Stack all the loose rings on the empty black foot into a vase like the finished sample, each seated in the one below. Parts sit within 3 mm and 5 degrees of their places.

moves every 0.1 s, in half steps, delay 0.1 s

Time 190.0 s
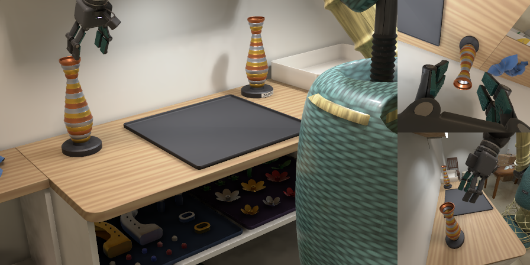C522 R425587630470588536423500436073e559514589

R533496482
R518498489
hold
hold
hold
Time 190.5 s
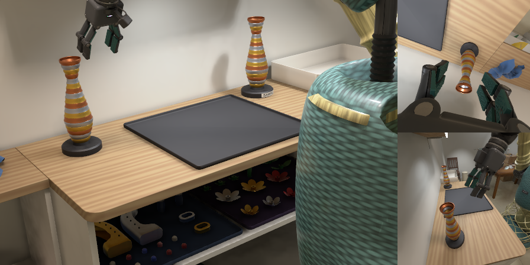C522 R430586628470588536423500436073e564511588

hold
hold
hold
hold
hold
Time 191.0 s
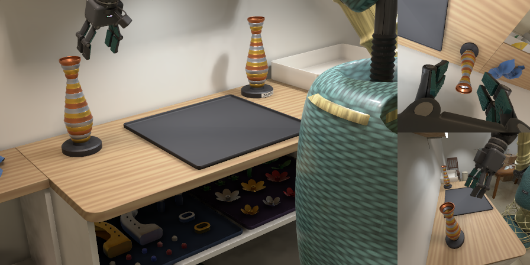C522 R430586628471589536423500436073e564511588

hold
hold
hold
hold
hold
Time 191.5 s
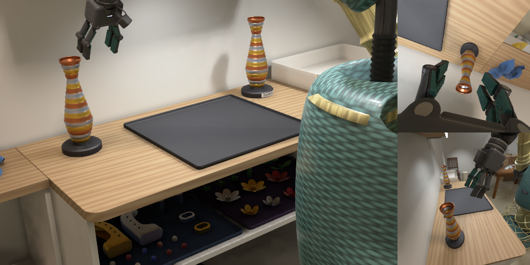C522 R430586628471589536423500436073e564511588

done
